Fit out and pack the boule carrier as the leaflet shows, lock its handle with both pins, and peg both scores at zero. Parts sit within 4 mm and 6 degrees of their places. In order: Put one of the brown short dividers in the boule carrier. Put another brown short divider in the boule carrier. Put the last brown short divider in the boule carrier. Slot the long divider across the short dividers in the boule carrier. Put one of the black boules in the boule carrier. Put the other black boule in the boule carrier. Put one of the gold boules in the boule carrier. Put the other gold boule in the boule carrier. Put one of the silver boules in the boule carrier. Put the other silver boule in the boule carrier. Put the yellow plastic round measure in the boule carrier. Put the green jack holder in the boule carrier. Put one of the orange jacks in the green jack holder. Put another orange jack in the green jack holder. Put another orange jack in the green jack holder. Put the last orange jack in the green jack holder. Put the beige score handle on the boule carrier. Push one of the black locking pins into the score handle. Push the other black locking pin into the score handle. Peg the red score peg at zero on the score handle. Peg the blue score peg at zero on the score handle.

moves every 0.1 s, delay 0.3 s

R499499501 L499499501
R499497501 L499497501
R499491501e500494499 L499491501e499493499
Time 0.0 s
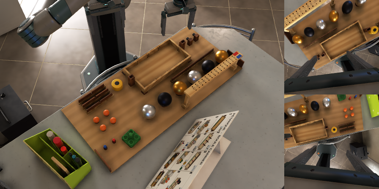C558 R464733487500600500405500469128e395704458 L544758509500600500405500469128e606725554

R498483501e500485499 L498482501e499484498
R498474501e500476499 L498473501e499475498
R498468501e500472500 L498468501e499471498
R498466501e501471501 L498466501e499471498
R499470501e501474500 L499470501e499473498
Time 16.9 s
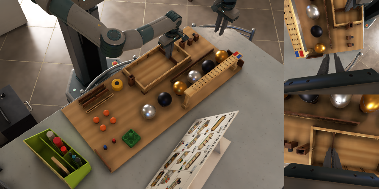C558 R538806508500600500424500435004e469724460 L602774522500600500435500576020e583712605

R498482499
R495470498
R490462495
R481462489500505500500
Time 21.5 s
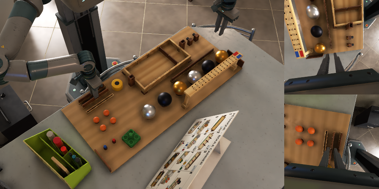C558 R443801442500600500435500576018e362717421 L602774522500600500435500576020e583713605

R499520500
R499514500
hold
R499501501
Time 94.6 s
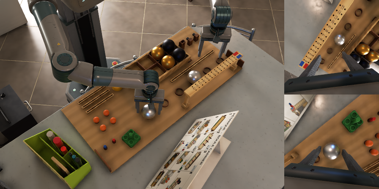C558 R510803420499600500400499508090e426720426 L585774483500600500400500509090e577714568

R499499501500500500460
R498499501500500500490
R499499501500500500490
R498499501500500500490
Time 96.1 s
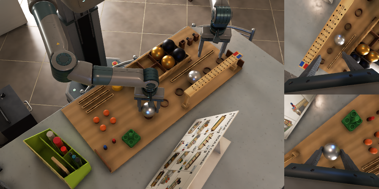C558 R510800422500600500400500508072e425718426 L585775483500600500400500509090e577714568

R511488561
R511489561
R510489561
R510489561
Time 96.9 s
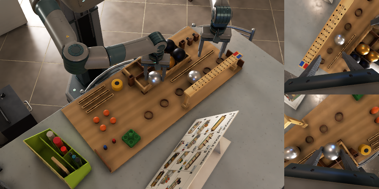C558 R518791462500600500400500508072e437712431 L585774483500600500400500509090e577714568

R503503525
R500504511
R498503504
R498501501
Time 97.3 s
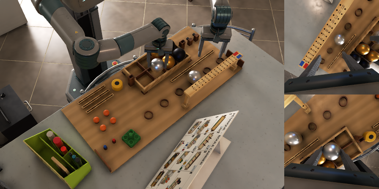C558 R521790481500600500400500508072e448712438 L585774484500600500400500509090e577714568

hold
hold
hold
hold
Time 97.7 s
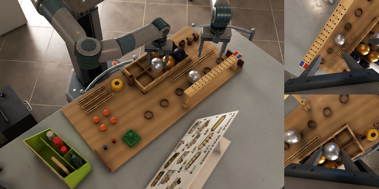C558 R521792481500600500400500508072e448714438 L585774483500600500400500509090e577714568

hold
R498502500
R498507499
R498512500
R499515500
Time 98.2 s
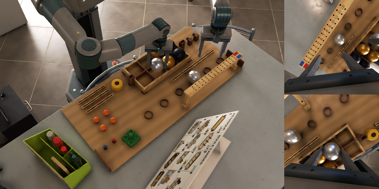C558 R521792481500600500400500508072e448714438 L585774483500600500400500509090e577714568

R499516500
R498515500
R498511500
R498506501
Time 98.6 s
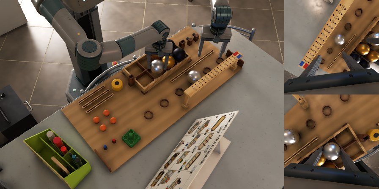C558 R521796481500600500400500508072e448716439 L585774483500600500400500509090e577714568

R498502501
R498499501
hold
hold
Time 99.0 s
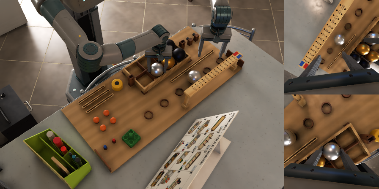C558 R521802481500600500400500508072e448720439 L585775483500600500400500509090e577714568

R498499500500501500514
R498499500500501500507
hold
hold
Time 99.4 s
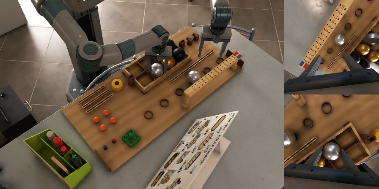C558 R521802481500600500400500508074e448720439 L585774483500600500400500509090e577714568

hold
hold
R499499501
hold
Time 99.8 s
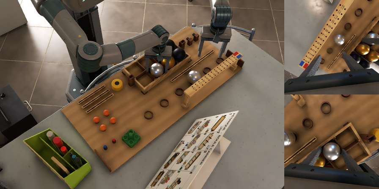C558 R521802481500600500400500509086e448720439 L585774484500600500400500509090e577714568

hold
hold
R498496500
R498490500
R498482500 L498496499
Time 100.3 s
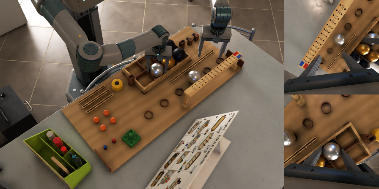C558 R521802481500600500400500509079e449720439 L585774484500600500400500509090e577714568

R499474500 L496491498
R494469498 L488489492
R485467494e490478491 L476492483500499500500
R472469488 L466502474
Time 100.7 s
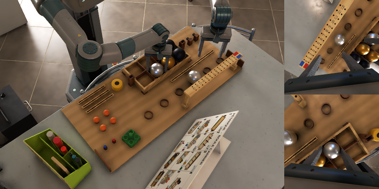C558 R521797481500600500400500509079e448717439 L585774483500600500400500509090e577714568

R458473482 L461514469
R449478478 L466527473
R445482476 L476538482e489519482
R444483476500500500497 L487538491
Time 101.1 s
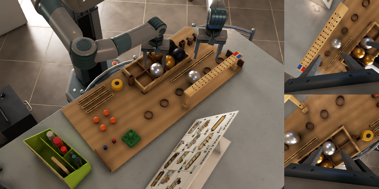C558 R516788479500600500400500509079e445711436 L577773477500600500400500508090e575714563

R444484477 L495531497499500500500
R444484477 L498519500
R444484477 L499510501
R444484476e442488488 L499504501
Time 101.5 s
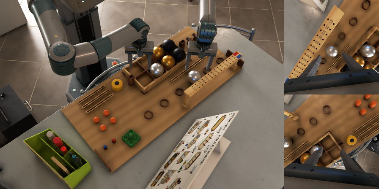C558 R494781469501600500400501509076e422706424 L570787470500600501400500508090e571721556

R444484476 L499501500
R445485476 L499500501
R447486478
R456491482
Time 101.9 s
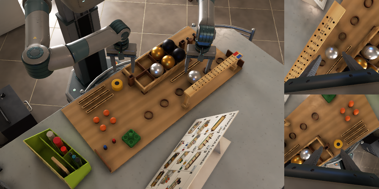C558 R475775460501600500400501509076e400702419 L570790470500600500400500508090e571723556

R470499488 L500500501
R484504494
R494506498
hold
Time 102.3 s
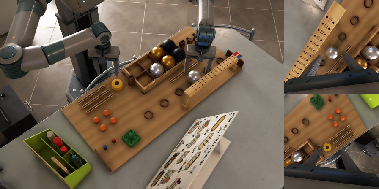C558 R460772454501600500400501509076e384701418 L569790470500600500400500508090e571723556

R499502502
hold
R499500502
hold
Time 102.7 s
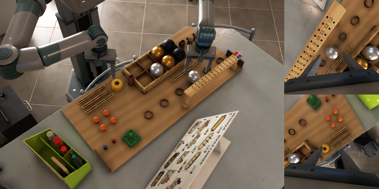C558 R458774452501600500400501509076e380702418 L570790470500600500400500508090e571723556

hold
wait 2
R501499501
hold
R501499502
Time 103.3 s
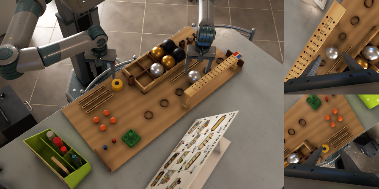C558 R458774452500600500400500509076e380702418 L570790470500600500400500508090e571723556

hold
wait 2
L499505502
L499513502
L500524502
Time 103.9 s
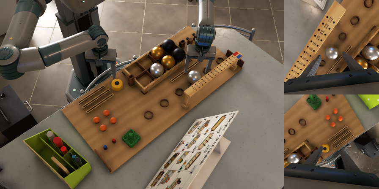C558 R458774453501600500400501509076e380702418 L570790470500600500400500508090e571723556

L500531501
L500531501
L499524501
L499514502
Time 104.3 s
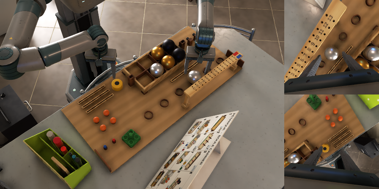C558 R458774453501600500400501509076e380702418 L570794470500600500400500508090e571725556

hold
hold
L500499501500500500460
L500499501500500500460
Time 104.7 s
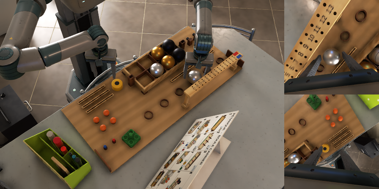C558 R458774453500600500400500509076e380702418 L570803470500600500400500508090e570730556

L500499501500500500460
L499499501500500500490
L499499501500500500490
L499499501500500500490
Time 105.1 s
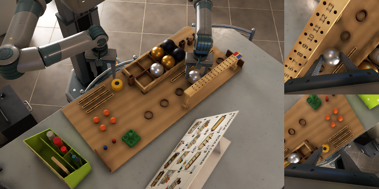C558 R458774453501600500400501509076e380702418 L570804470500600500400500508072e570731556

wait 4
L499492501e499494497
L498483501e500490498
L494466503e503482500
L488452506e505478502
L475446512e507478506
R499499501 L462452518e507481508
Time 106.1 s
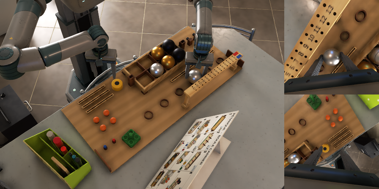C558 R458774452500600500400500509076e380702418 L569800471500600500400500508072e570728556

L450464522e506488509
L444476525e503495505
L441486526500500501500e502501505
L439493527e499506500
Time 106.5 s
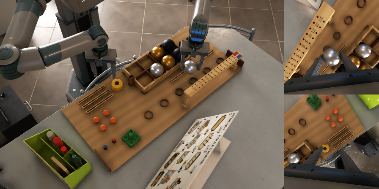C558 R458774453500600500400500509076e380702418 L560785474501600500400501508072e573722559

L439496527e498505497
L438497527e496506493
L439498527e493507488
L439502527e492509486
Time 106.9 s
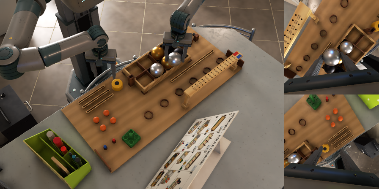C558 R458774452500600500400500509076e380702418 L540781483501600499400501508072e574721561

L444510525e490514485
L451519522e490519487
L467522515e492519492
L482520509e495516497
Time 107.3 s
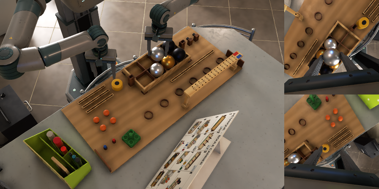C558 R458774452500600500400500509076e380702418 L517783493501600499400501508072e571725557

L494513504e498511501
L498507503e499506501
Le500502501
L499499501
